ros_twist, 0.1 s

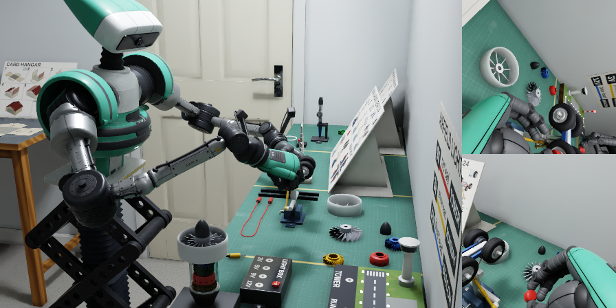R 568 -143 150, -1 50 -87, 97 22 12, 6, tips 14 34 124, 25 58 126, 7 52 124, -10 43 58, -22 41 53. L 547 55 139, 0 -100 6, -85 3 52, 17, tips 15 -30 124, 23 -63 125, 6 -63 125, -10 -41 65, -21 -39 60. Base. Camera 777 -1404 617, -25 92 -29, 97 26 -2

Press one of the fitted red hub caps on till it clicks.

right_twist: {linear: {x: 0.000, y: 0.000, z: 0.000}, angular: {x: 0.00, y: 0.00, z: 0.00}}
right_gripper: {position: 0.000}
right_thumb: {thumb_x: 0.000, thumb_y: 0.000, thumb_z: 0.000}
right_index: {index_x: 0.000, index_y: 0.000, index_z: 0.000}
right_middle: {middle_x: 0.000, middle_y: 0.000, middle_z: 0.000}
right_ring: {ring_x: 0.000, ring_y: 0.000, ring_z: 0.000}
right_little: {little_x: 0.000, little_y: 0.000, little_z: 0.000}
left_twist: {linear: {x: -0.003, y: -0.026, z: -0.002}, angular: {x: 0.00, y: 0.00, z: 0.00}}
left_gripper: {position: 0.018}
left_thumb: {thumb_x: 0.000, thumb_y: 0.000, thumb_z: 0.000}
left_index: {index_x: 0.000, index_y: 0.000, index_z: 0.000}
left_middle: {middle_x: 0.000, middle_y: 0.000, middle_z: 0.000}
left_ring: {ring_x: 0.000, ring_y: 0.007, ring_z: 0.010}
left_little: {little_x: 0.000, little_y: 0.000, little_z: 0.000}
cmd_vel: {linear: {x: 0.000, y: 0.000}, angular: {z: 0.00}}
